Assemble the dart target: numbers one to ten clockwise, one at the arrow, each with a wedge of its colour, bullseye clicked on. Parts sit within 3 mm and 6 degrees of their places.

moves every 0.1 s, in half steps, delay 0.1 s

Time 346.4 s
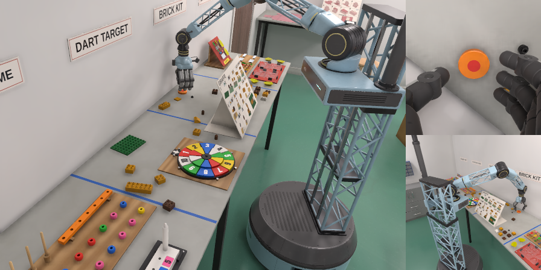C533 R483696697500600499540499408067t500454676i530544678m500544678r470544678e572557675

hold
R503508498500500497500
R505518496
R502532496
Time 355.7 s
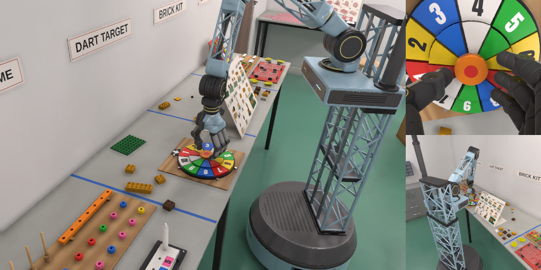C533 R515692525500600500580500441058t500459675i530540678m500540678r470539678e548525575

Rt500506500i500493500m500493500r500494500
Rt500510500i500490500m500490500r500491500
Rt500511500i500489500m500489500r500489500
Rt500511500i500488500m500488500r500489500
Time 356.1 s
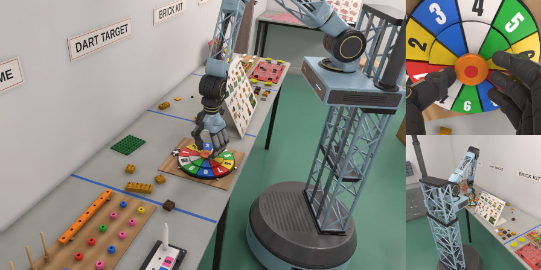C533 R515692525500600500580500441044t500465676i530532678m500533678r470532678e548525575

Rt500511500i500488500m500488500r500489500
Rt500501500i500499500m500499500r500500501
Rt500504499i500498499m500498499r500499500
Rt500501500i500497500m500498500r500498500
Rt500504500m500495500r500495500
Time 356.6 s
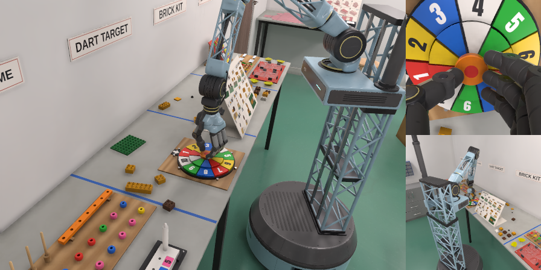C533 R515692525500600500580500441026t500474675i530523678m500524678r470524678e548525575

Rr500495500
Rt500504501m500497500
Rt500501500i500498500m500499500r500499500
Rt500504499i500497499m500497499r500498499
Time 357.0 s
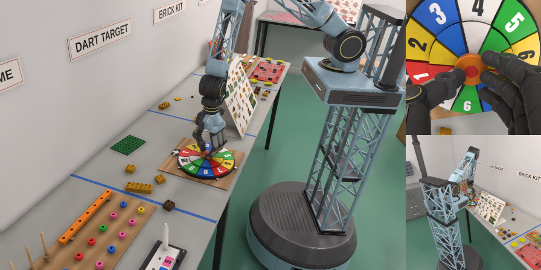C533 R515692525500600500580500441017t500478676i530519678m500519678r470519678e548525575

R500504500t500501500i500499500m500501500r500499500
R500510500i500501500m500500501
R500514500m500500501
R500512500i500501500
R500516500
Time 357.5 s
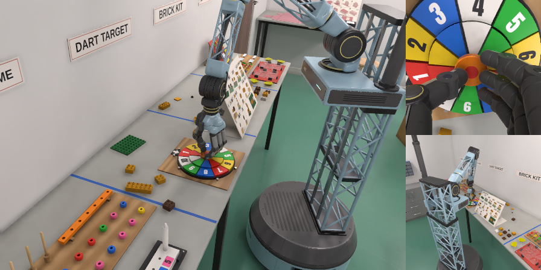C533 R515693525500600500580500441015t500480675i530518678m500518678r470518678e548525575

R500518500
hold
Rt500499501
hold
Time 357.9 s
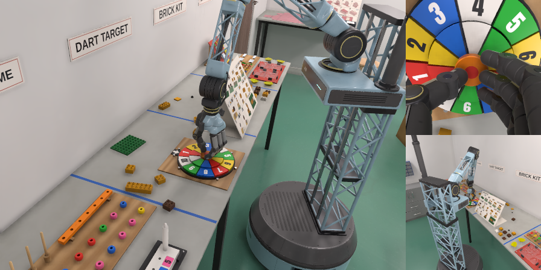C533 R515693525500600501580501441015t500480675i530518678m500518678r470518678e548525575

hold
R500510500
R500502500t500499502
R500498500
R500494500t500497501i500502500m500502500r500502500
Rt500492501i500506500m500506500r500506500
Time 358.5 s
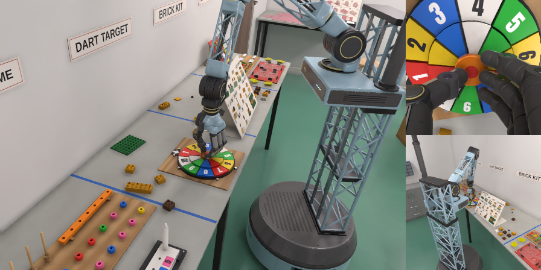C533 R515693525500600501580500441014t500480676i530518678m500518678r470518678e548525575

Rt500490500i500509500m500509500r500509500
Rt500489499i500511500m500511500r500511500
Rt500489499i500512500m500512500r500511500
Rt500489499i500512500m500512500r500512500
